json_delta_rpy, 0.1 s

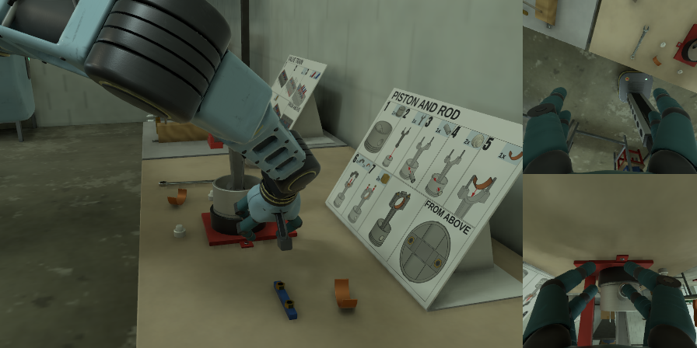R 445 -226 61, 23 63 -74, -94 34 0, 37, tips 19 -26 131, 19 27 131, -19 26 132, -19 -26 131. L 377 345 422, 0 0 -100, 0 -100 0, 112, tips 19 66 131, 19 -66 131, -19 -66 131, -19 66 131. Base. Camera 31 -853 416, 51 79 -33, 84 -54 0

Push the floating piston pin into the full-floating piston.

{"right": {"position": {"x": 0.5, "y": 3.2, "z": -0.3}}}
